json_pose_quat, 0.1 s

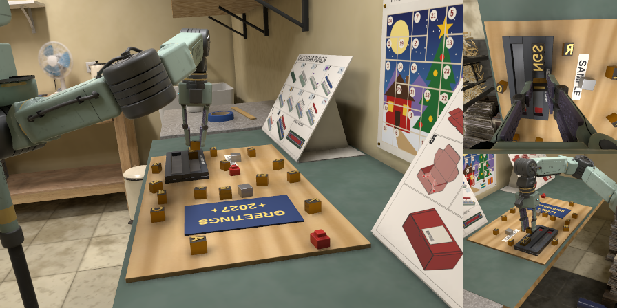R 611 149 941, -10 0 -100, 100 1 -10, 25. Camera 584 -831 1177, 12 95 -28, 99 -14 -7
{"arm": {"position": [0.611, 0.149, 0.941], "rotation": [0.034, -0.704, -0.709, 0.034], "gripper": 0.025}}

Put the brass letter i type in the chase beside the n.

{"arm": {"position": [0.607, 0.152, 0.928], "rotation": [0.043, -0.708, -0.704, 0.041], "gripper": 0.022}}
